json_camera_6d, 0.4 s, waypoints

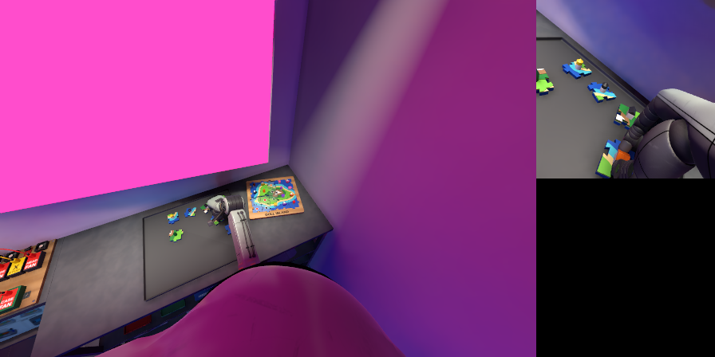R -258 193 923, -13 69 71, -64 -61 47, 1, tips 20 42 148, 22 71 149, 8 52 83, -14 48 74. Base. Head 9 50. Camera 868, 0 -65 -76
{"arm": {"position": [-0.258, 0.193, 0.923], "rotation": [-0.760, 0.391, -0.520, -0.637, -0.609, 0.473], "gripper": 0.001, "thumb": [0.020, 0.042, 0.148], "index": [0.022, 0.071, 0.149], "middle": [0.008, 0.052, 0.083], "ring": [-0.014, 0.048, 0.074]}, "base": [0.000, 0.000, 0.000], "head": [0.150, 0.868]}

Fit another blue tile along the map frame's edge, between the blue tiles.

{"arm": {"position": [-0.258, 0.170, 0.896], "rotation": [-0.760, 0.391, -0.520, -0.637, -0.609, 0.473], "gripper": 0.000, "thumb": [0.021, 0.052, 0.145], "index": [0.023, 0.062, 0.146], "middle": [0.008, 0.053, 0.077], "ring": [-0.014, 0.050, 0.069]}, "base": [0.000, 0.000, 0.000], "head": [0.150, 0.868]}
